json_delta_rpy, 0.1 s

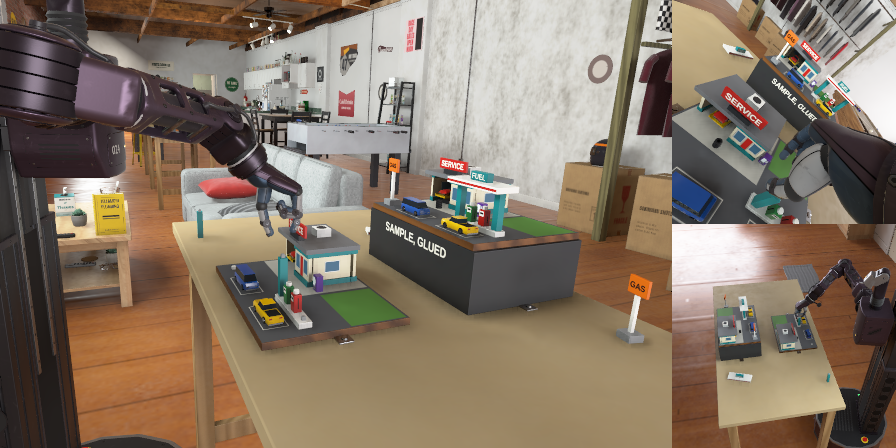R 427 -223 979, 5 1 -100, 97 24 5, 16, tips 12 19 105, 13 59 105, 6 36 62, -8 34 55, -18 33 50. Base. Camera 384 -1007 1187, 16 96 -25, 99 -16 3

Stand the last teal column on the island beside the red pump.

{"arm": {"position": {"x": -0.6, "y": 22.9, "z": 1.4}, "rotation": {"roll": -0.1, "pitch": 0.3, "yaw": 3.9}, "grip": 0.19}}
